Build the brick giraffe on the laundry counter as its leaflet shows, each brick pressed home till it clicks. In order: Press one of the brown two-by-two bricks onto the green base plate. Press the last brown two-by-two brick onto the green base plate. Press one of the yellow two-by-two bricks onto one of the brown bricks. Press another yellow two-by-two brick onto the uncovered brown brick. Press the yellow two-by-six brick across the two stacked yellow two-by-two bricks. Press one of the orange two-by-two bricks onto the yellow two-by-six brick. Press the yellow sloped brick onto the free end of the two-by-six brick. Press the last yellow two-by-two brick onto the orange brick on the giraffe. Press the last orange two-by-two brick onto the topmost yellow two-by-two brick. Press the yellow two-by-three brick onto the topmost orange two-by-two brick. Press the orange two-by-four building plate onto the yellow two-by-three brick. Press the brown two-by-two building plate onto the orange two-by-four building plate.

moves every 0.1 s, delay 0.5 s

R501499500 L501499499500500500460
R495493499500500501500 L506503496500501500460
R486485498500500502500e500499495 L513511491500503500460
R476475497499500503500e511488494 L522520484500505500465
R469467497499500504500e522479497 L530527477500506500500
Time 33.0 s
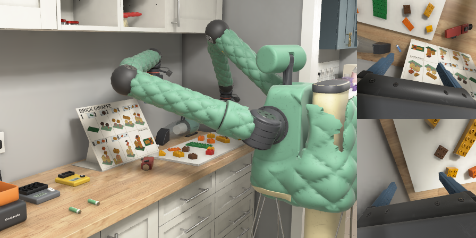C510 R568627899500600500448500415110e549497799 L469584802500600500448500415110e453544678

R465462499499500504500e521480497 L534531475500507500500
R464461502498500505500e517485499 L534532475500508500500
R463461506498500505500e511492502 L534533475500508500500
R464460510498500505500e505497503 L534534474500508500500
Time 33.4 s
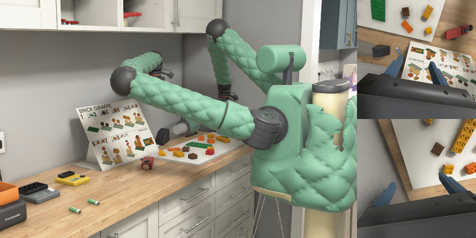C510 R564624899498600500448499415110e550496797 L472587800500600500445500416056e453545676

R467461512498500505500e501500506 L534534475500508499500
R472463514498500505500e500501510 L534533475500507499500
R478469514499500504500e500502513 L535533475499507500500
R484476512499500503500 L535531475500508500500
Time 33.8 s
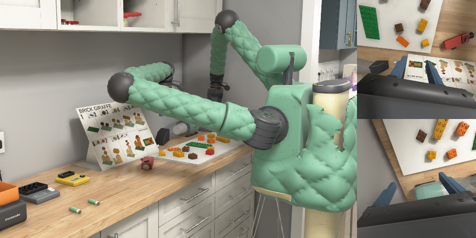C510 R549608899492600498448494415110e560486793 L486601789500600500437500423050e451550670

R491485508500500503500 L534531476500508500500
R497493503 L530530478500507500500
R500498501500500501500 L526528482499506500500
L520523486499504499500e497514501
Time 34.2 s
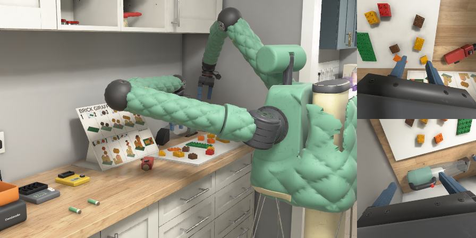C510 R536592904486599495448489415110e564484793 L500616779500600500429500430050e449557664

L513518491500503499500e499510501
R502499500 L508514495e498510499
L504507498500500500500
hold
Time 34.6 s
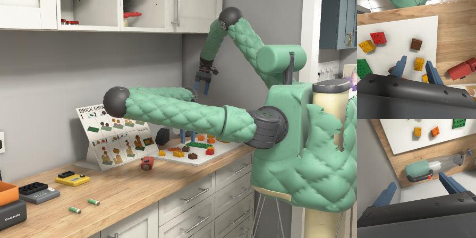C510 R532587907484598495449487415110e565483795 L513629769499600500421500438050e448563663

L502499500
hold
hold
L501499500
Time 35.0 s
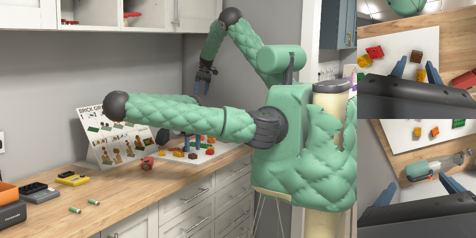C510 R532588907483598494449487415110e565483795 L517637766500600500419500441050e447567663

hold
R502498500 L502498500
R503498500
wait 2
L501500500
L501507501
L501514501500500501500
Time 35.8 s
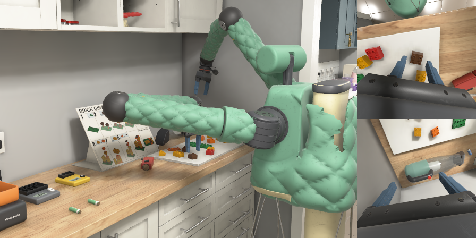C510 R532587907483598494449487415110e565483795 L518637766500600500419500441050e447568663

L500515501
L500512500
L501506500
hold
hold
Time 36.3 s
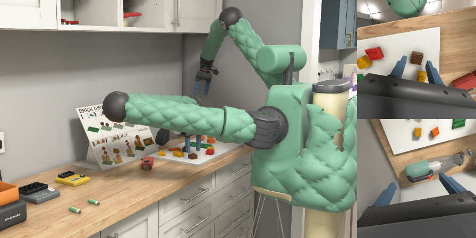C510 R532587907483598494449487415110e565483795 L518638766500600500419500441050e447568664

L501499500500499500473
L501499500
L501499500500500500500
hold
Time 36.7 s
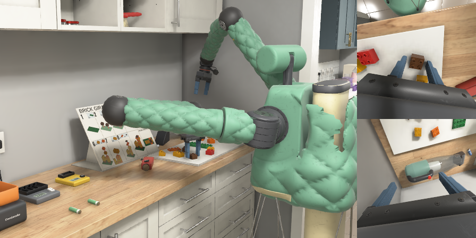C510 R532587907483598494449487415110e565483795 L517644766500600500419500441050e446572665

hold
hold
L502497500500500500492
L502487502
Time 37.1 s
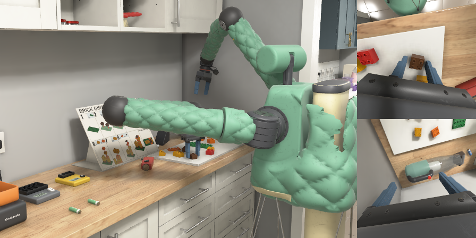C510 R532587907483598494449487415110e565483795 L517644766500600500420500440035e446572665

L503477507500498500500
L507475522500495500500
L512481537500493500500e503487542
L515489548500492501500
L516496551500491501500
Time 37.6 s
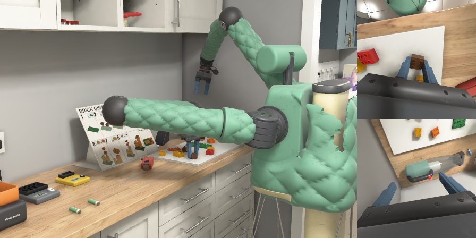C510 R532587907483598494449487415110e565483795 L517643766500600500420500441030e446572665

L516500550501491500500
L516500550501491500500e509501552
L516500549501491500500e511500550
L516499550501491500500
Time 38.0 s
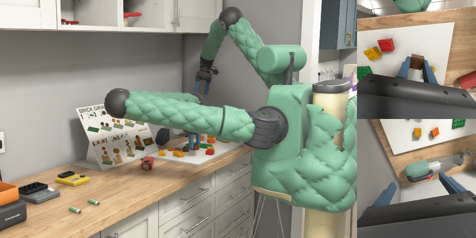C510 R532587907483598495449487415110e565483795 L520634777500600500424500435030e447566674

L515500546501492500500
L513502543500493500500
R500498499 L511504535500494500500
L508505526501496500500
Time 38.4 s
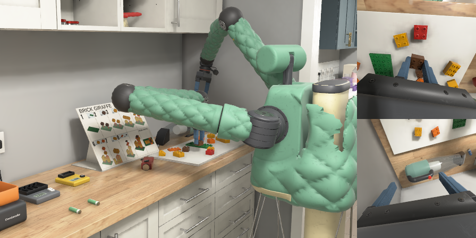C510 R532588907483598494449486415110e565483795 L526635796500600500432499426030e450564697

L505506515501498500500e505505514
L503507507501499500500e503506509
L502504502
hold
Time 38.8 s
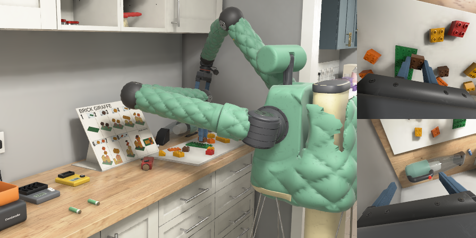C510 R532588907483598494449486415110e565483795 L532636818500600499443499418030e456564718

hold
hold
hold
hold
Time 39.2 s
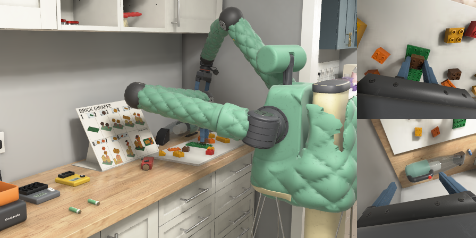C510 R532587907483598494449486415110e565483795 L534639824500600500445500416030e459565725

L500498498
hold
L500498498
L500498498
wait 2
L499502498502500492500
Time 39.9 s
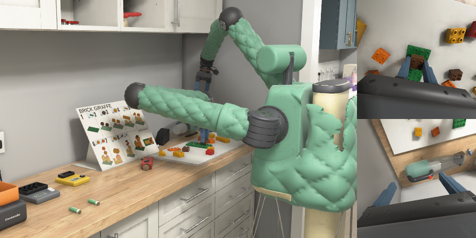C510 R532587907483598494449486415110e565483795 L534639824500600500445500416030e459565725

L497505498503500486500
L497505498503500488500
L502502499501500496500
L504500500499500507500
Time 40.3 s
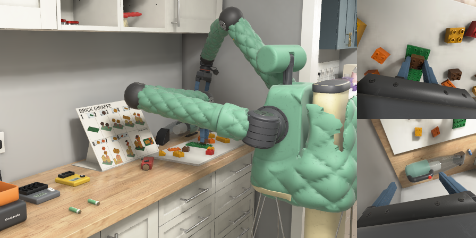C510 R532587907483598494449486415110e565483795 L534639824500600500445500416030e459565725

L505501500497500515500
L503506500497500512500
L501511499499500505500
L499510498
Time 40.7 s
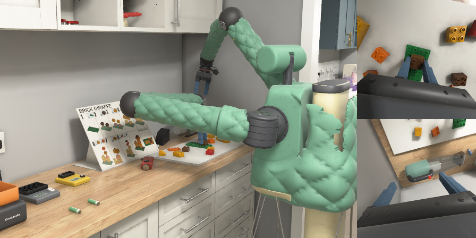C510 R532587907484598494449487415110e565483795 L533641824514599503446510417030e455574719

L499508498
hold
hold
L499504498
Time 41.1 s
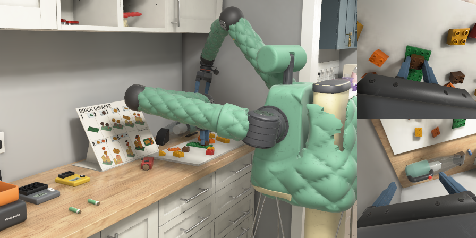C510 R533587908483598494449486415110e565483795 L535642824499600500445499416030e459567726

L499500498500500500520
hold
L500499498
hold
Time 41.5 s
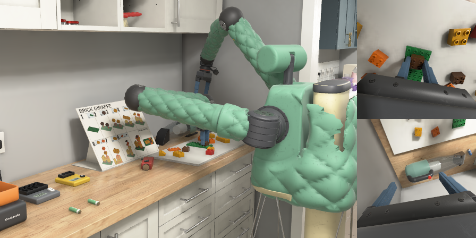C510 R532587907483598494449486415110e565483795 L535642824499600500445500416030e459568726

L501496499
L500488498500499500500
L496479495500498500500e498491492
L486476485500493500500e493489479
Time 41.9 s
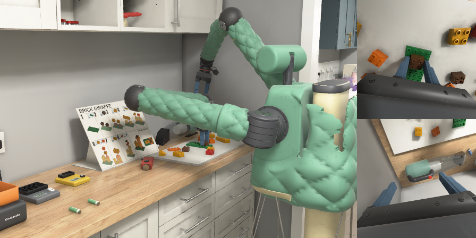C510 R532588908483598494449486415110e565483795 L534643824499600500445500416047e459568726

L476479474500488500500e488491466
L468486467500486500500e484496456
L466494465500486499500e484500453
L468500468500487499500e486506457
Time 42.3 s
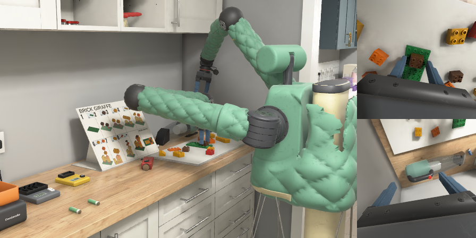C510 R532587907483598494449486415110e565483795 L534640824499600500446500416050e459567726

L471502472500488500500e489507463
L478504477500491501500
L483506481500493501500
L490507487500496500500
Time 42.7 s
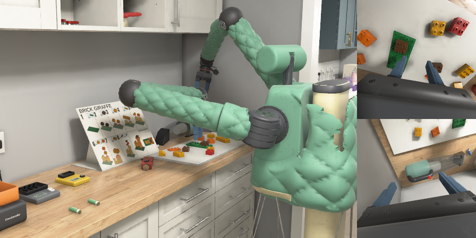C510 R532587907483598494449486415110e565483795 L524633813499600500460500408050e455561713

L494506493
L498504498
hold
hold
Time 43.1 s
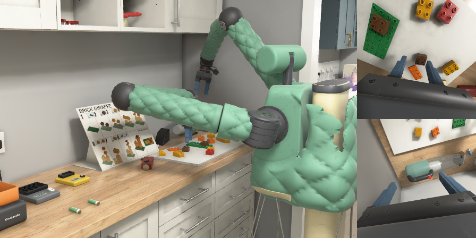C510 R532587907483598494449486415110e565483795 L512634803500600500475500403050e450562696

hold
hold
hold
L501499500
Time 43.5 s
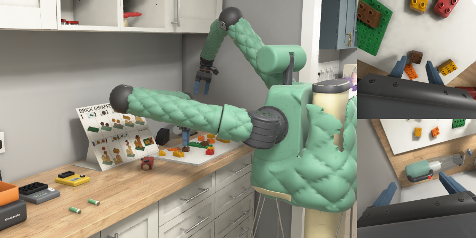C510 R532587907483598494449486415110e565483795 L510637800500600500477500403050e449564691

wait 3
L501506500
L501514500
L501516499
L501512499
L501506500
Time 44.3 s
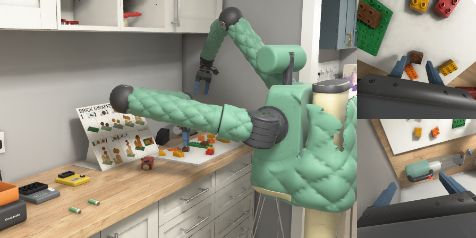C510 R532587907483598494449486415110e565483795 L510637800500600500477500403050e449564692

hold
hold
L501499499500500500473
hold
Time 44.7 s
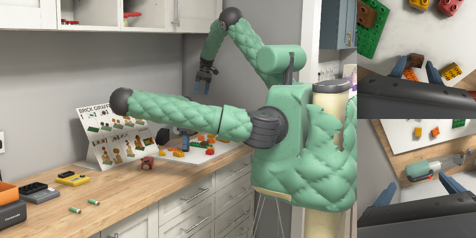C510 R532587907483598494449486415110e565483795 L510643800500600500477500403050e449567692

hold
hold
hold
hold
L501497500500500500492
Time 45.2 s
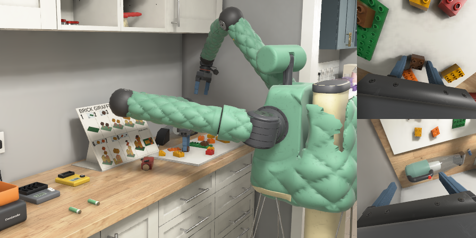C510 R532587907483598494449486415110e565483795 L510644800500600500477500403050e449568693

L501488501500501500500e501495501
L503479504500502500500
L508475518500507500500
L513480532500511500500
L516488543500514501500
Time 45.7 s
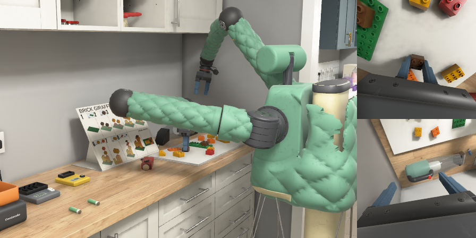C510 R532587907483598494449486415110e565483795 L510644800500600500477500403030e449568693

L516496545500514501500e513505548
L516500542500513500500e512506542
L514502536501512500500e512508537
L511504528501509500500e510510530
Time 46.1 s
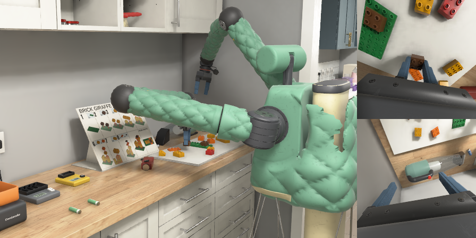C510 R532587907483598495449487415110e565483795 L512636806500600500470500405030e450564696

L509505522501507500500e508511524
L506506514
L503507507
L501504502
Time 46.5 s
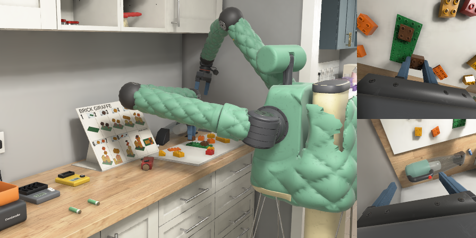C510 R532588908483598494449486415110e565483795 L518635824500600499453499412030e455564714

hold
hold
hold
hold
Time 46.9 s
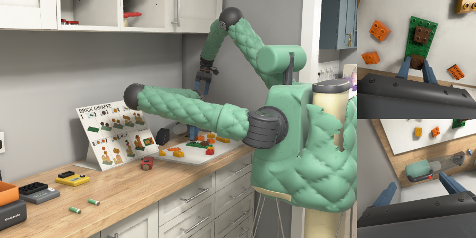C510 R532587907483598494449486415110e565483795 L521638833500600500445500416030e459566724

hold
L500499498
L500499498500501500500
hold
L501498498500500500500
hold
L501500499499500504500
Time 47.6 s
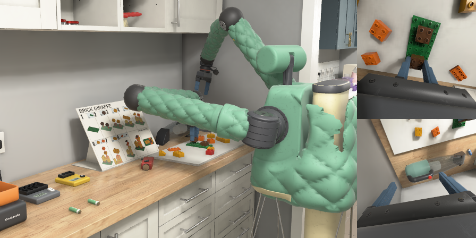C510 R532587907483598494449486415110e565483795 L521639833500600500445500416030e459567725

L502504499498500512500
L503505499498500514500
L500502499
L497500498500500498500
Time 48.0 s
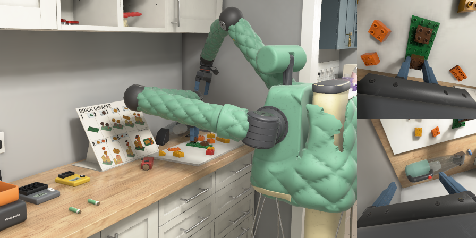C510 R532587907483598494449486415110e565483795 L521639833500600500445500416030e459567725

L496500497502500488500
L498504497503500486500
L499510498
L501511499e499511502
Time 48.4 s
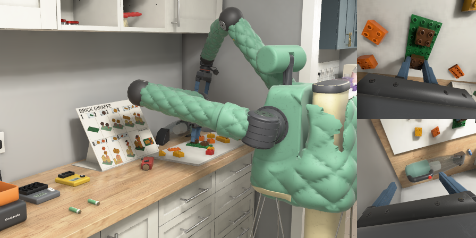C510 R532588908483598494449486415110e565483795 L522641833486599498446490417030e462563730

L502508500e500506503
Le500508503
hold
hold
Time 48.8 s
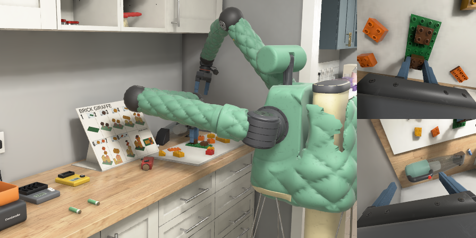C510 R532587907483598494449487415110e565483795 L520642832500600500445500416030e459568725

L501504499
L501500499500500500520
L501499499
hold
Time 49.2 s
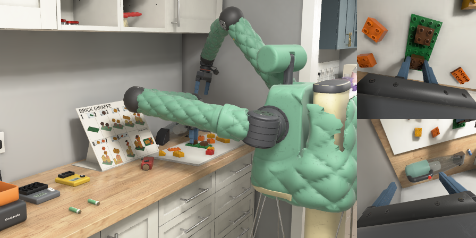C510 R532587907483598494449486415110e565483795 L520642832500600500445500417030e458569725

hold
L502496499
L503486500500501500500
L507477502500503500500
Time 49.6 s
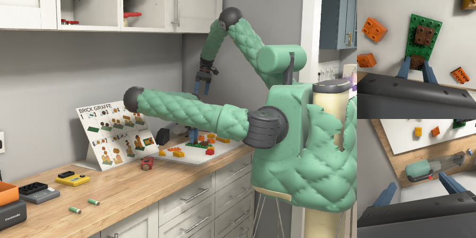C510 R532588908483598494449486415110e565483795 L520642833500600500445500416036e458570725

L521475509500509500500e510490517
L536480518500514500500
L545488523500516500500
L548496523500517500500
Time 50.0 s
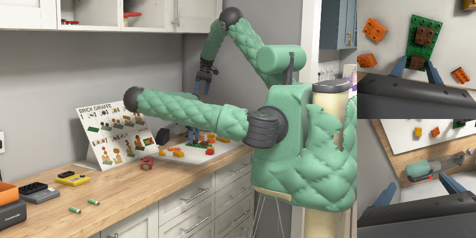C510 R532587907483598494449486415110e565483795 L521642833500600500445500417050e458569725

L549498523500517500500e525506541
L548499523500517500500e527504540
L549499524501518500500
L549499524501518500500
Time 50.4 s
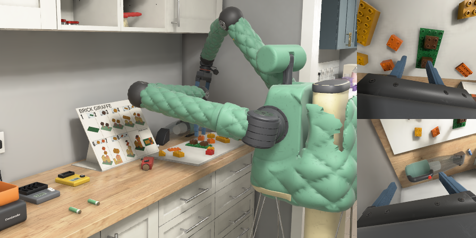C510 R532587907483598494449486415110e565483795 L531633838500600500433500426050e463564732

L549499524500517500500
L549499523500517500500
L545500522501516500500e532507533
L541501520501514500500e531505529
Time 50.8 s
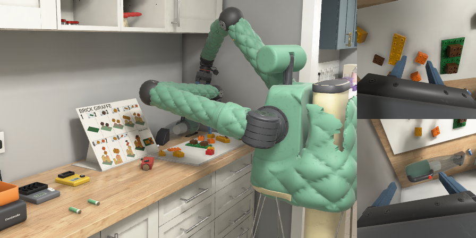C510 R532588908483598494449486415110e565483795 L551633849500600499417500444050e473565748

L535503516500512500500
L527505511500509500500
L517506507501505500500
L509506503
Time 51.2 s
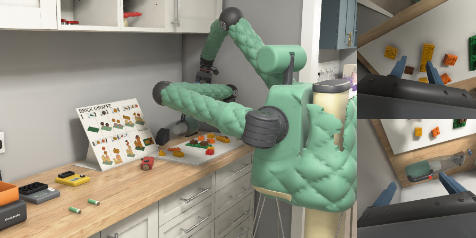C510 R532588908483598494449486415110e565483795 L572633859500600499406499467050e487567765

L503504501
hold
hold
hold
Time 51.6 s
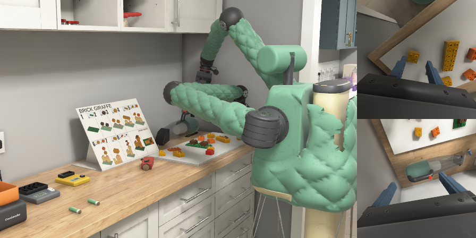C510 R532587908483598494449486415110e565483794 L585635866499600499402499482050e498569775

L501507499
L501515499
L500517498
L500512498
L500506498
